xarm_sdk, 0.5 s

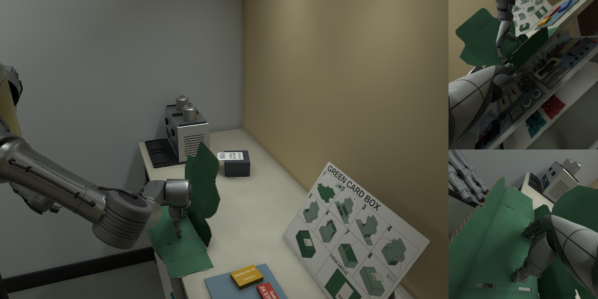R 564 -46 840, 1 1 -100, 21 98 1, 89, tips 10 -1 134, 25 101 135, 7 106 137, -11 102 131. L 322 35 822, 16 -4 -99, -96 22 -16, 40, tips 30 -105 101, 29 -155 104, 4 -166 110, -19 -158 103. Base. Camera 376 -1119 1651, 29 85 -43, 95 -32 -1
right.set_servo_cartesian([563.9, -46.1, 839.6, 179.6, 0.2, 167.8])
right.set_gripper_position(726)
right.move_thumb(10.1, -1.2, 133.9)
right.move_index(24.9, 101.4, 135.5)
right.move_middle(7.4, 105.8, 136.6)
right.move_ring(-11.2, 102.0, 131.1)
left.set_servo_cartesian([322.2, 35.4, 822.5, -170.7, 0.0, -103.2])
left.set_gripper_position(324)
left.move_thumb(30.4, -104.6, 101.1)
left.move_index(29.2, -155.0, 104.3)
left.move_middle(4.4, -165.8, 109.9)
left.move_ring(-19.4, -158.5, 103.3)
base.move(0.0, 0.0, 0.0)

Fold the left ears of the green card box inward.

right.set_servo_cartesian([553.2, -46.6, 907.1, 180.2, 0.0, 168.2])
right.set_gripper_position(715)
right.move_thumb(10.1, -0.2, 133.9)
right.move_index(24.8, 102.2, 135.4)
right.move_middle(6.0, 103.0, 135.3)
right.move_ring(-11.1, 102.7, 131.0)
left.set_servo_cartesian([337.7, 42.4, 823.8, -171.3, 0.1, -96.8])
left.set_gripper_position(325)
left.move_thumb(30.6, -104.7, 101.2)
left.move_index(29.7, -154.5, 104.9)
left.move_middle(4.4, -166.5, 109.1)
left.move_ring(-19.5, -158.6, 103.3)
